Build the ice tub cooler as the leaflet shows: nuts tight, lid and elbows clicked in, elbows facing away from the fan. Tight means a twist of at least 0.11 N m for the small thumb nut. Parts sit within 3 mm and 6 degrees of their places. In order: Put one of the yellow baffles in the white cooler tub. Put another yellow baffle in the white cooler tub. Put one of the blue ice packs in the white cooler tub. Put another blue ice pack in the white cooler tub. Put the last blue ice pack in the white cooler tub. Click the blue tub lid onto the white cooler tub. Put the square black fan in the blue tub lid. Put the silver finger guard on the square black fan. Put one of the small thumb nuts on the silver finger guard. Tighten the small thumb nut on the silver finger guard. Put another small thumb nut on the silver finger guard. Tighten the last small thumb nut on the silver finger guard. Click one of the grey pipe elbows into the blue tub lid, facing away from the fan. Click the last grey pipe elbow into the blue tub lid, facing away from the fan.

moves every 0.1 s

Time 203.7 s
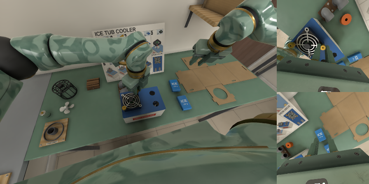C559 R569579337503595531599500490030e629533283 L499595308500600500573500568016e428534290

L500502500501558499500
L500504500501558499500
L500506500501557500500
L500507500500557500500
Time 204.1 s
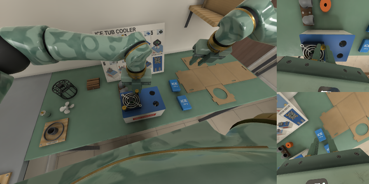C559 R569579337503595531599500490030e629533283 L499596308500600500600500491016e429529290

L500507500500558500500
L500507499500558499500
L500507499500557499500
L501506499500558500500
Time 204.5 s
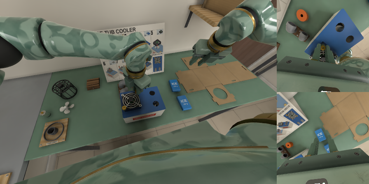C559 R569580337503595531599500490030e629533283 L499596308500600500559500420016e430524289

L501506499500558500500
L501506499500558500500
L501506499500558499500
L501506499500557499500
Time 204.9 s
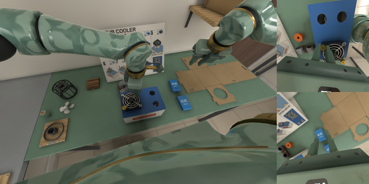C559 R569579337503595531599500490030e629533283 L499596308500600501480501402016e431520289

L501506498500558500500
L501506498500558500500
L501506498499555500500
L500500500500495500500
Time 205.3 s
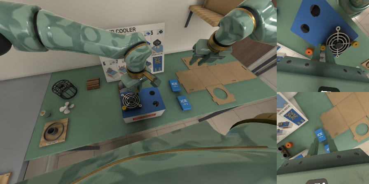C559 R569579337503595531599500490030e629533283 L499596308500600501420500440016e432518288

hold
hold
hold
hold
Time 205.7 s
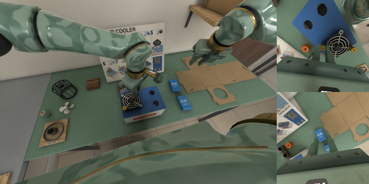C559 R569579337503595531599500490030e629533283 L499596308500600501437501423016e432518288

hold
L500502499500507500500
L500504499500512500500
L500504499500510500500
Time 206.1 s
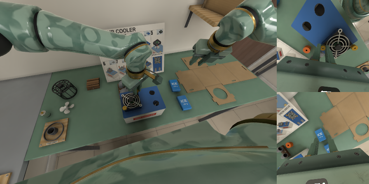C559 R569579337503595531599500490030e629533283 L499596308500600501431501428016e432518288

L500504499500505500500
hold
hold
L500503499500500500500
L500501499
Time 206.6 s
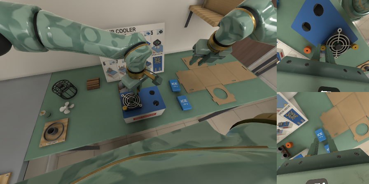C559 R569579337503595531599500490030e629533283 L499596308500600501429501430016e432518288

hold
hold
hold
L500501499500500500514
hold
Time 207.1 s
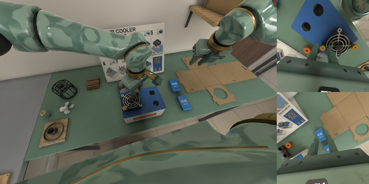C559 R569579337503595531599500490030e629533283 L499596308500600501429501430030e432518288

L500500500
hold
hold
hold
L498485500500498499500
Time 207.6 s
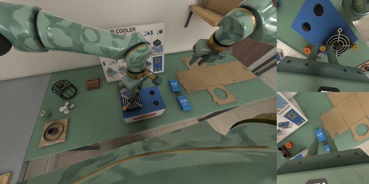C559 R569579337503595531599500490030e629533283 L499596308500600501429501430030e432518288

L496474502499494498500
L490481507498484495500
L483498511497475492500
L479510514497471490500
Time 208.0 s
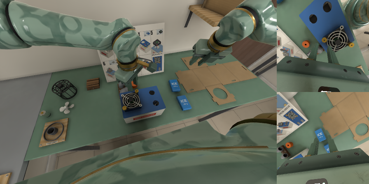C559 R569580337503595531599500490030e629533283 L493590312509600500450504413030e424517286

L478516515497470489500
L479518515497469489500
L479518515497469489500
L479517515497470490500
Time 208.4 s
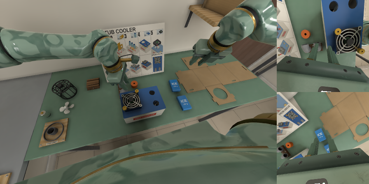C559 R569579337503595531599500490030e629533282 L484598318525597503494504400030e410527283

L479517515497471490500
L484517512497477492500
L489516508498485495500
L495510504500493498500
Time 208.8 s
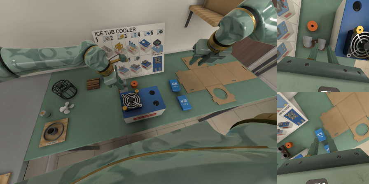C559 R569579337503595531599500490030e629533282 L478605323533594508524500403030e401536279

hold
L500500499500500500500
hold
L500501500500500500514
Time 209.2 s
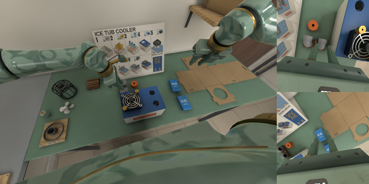C559 R569579337503595531599500490030e629533283 L478605323533594508524500403032e400537278

L500507500
L499514499500499500500
L499518499
L499519499
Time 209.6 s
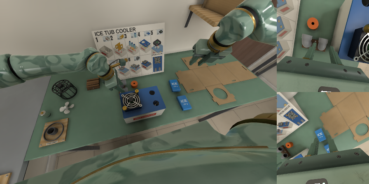C559 R569579337503595531599500490030e629533283 L478611323533594508525500403044e401540278

L500520499
L500521500
L499520500
L500516500
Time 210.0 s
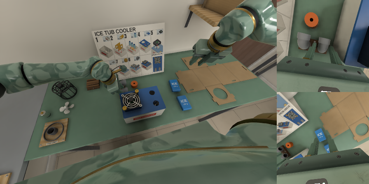C559 R569579337503595531599500490030e629533282 L477620323533594508525500403044e402545279

L500509500
L500503499
hold
hold
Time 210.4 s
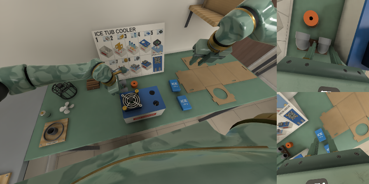C559 R569579337503595531599500490030e629533283 L477622323533594508525500403044e402547279

L500499500500500500460
L500499500500500500460
L500500500500500500464
L500500499
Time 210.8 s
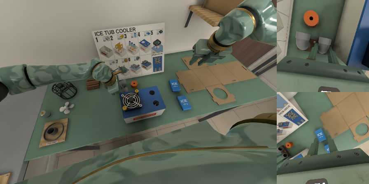C559 R569579337503595531599500490030e629533283 L477622323533594508525500403031e402547279

L500497499
L500484499
L500467500
L500451500
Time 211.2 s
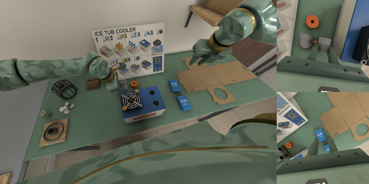C559 R569579337503595531599500490030e629533283 L477612323533594509525500403031e401543278

L501441499
L504437497
L509439494500501500500
L524451486
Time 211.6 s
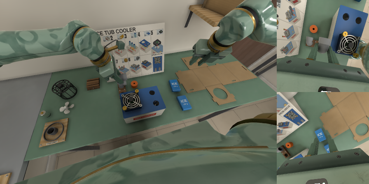C559 R569579337503595531599500490030e629533283 L480587321533594509525500403031e400529278

L540465478
L550482472500500501500
L554494469
L555500468501501500500
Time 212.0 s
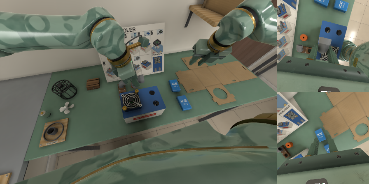C559 R569580337503595531599500490030e629533283 L502580309532594509525501403031e412522283

L554502468
L551512470
L545523474500500500500
L529530483
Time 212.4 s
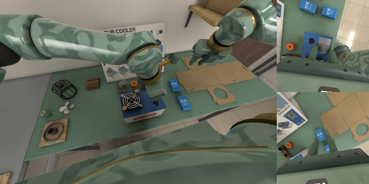C559 R569580337503595531599500490030e629533283 L522587298532594509524501403031e430523289

L513530492
L503519498
hold
hold
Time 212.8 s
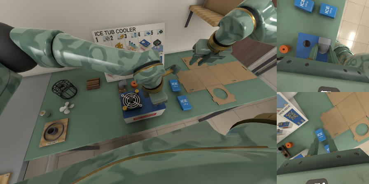C559 R569579337503595531599500490030e629533283 L524594297532594509524501403031e434528290

hold
L499501500
L500503501500499500500
L500504501500498500500
L500504500
